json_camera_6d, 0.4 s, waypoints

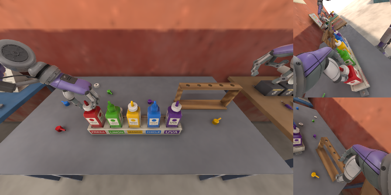R 442 -79 363, 0 71 71, -49 -62 62, 46, tips 15 16 124, 24 77 125, 6 77 125, -10 40 66. L -240 31 398, -1 70 71, -99 9 -9, 30, tips 16 -23 124, 23 -68 125, 6 -69 125, -10 -43 56. Base. Head 0 45. Camera 488, 0 -71 -71
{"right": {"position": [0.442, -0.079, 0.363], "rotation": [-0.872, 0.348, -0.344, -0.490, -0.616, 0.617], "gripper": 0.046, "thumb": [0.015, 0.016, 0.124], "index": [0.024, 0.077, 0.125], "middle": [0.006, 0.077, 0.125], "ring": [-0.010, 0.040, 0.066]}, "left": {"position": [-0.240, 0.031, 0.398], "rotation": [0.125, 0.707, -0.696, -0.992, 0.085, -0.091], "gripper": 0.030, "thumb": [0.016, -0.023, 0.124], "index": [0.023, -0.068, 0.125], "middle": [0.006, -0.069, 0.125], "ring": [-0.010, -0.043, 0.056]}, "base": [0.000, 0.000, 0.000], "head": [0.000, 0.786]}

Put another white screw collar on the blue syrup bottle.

{"right": {"position": [0.442, -0.080, 0.363], "rotation": [-0.872, 0.348, -0.345, -0.490, -0.615, 0.617], "gripper": 0.046, "thumb": [0.014, 0.016, 0.124], "index": [0.023, 0.077, 0.125], "middle": [0.006, 0.077, 0.125], "ring": [-0.010, 0.040, 0.065]}, "left": {"position": [-0.239, 0.031, 0.400], "rotation": [-0.711, 0.498, -0.496, -0.703, -0.503, 0.502], "gripper": 0.016, "thumb": [0.014, -0.037, 0.121], "index": [0.022, -0.062, 0.124], "middle": [0.006, -0.061, 0.123], "ring": [-0.010, -0.043, 0.056]}, "base": [0.000, 0.000, 0.000], "head": [0.000, 0.786]}
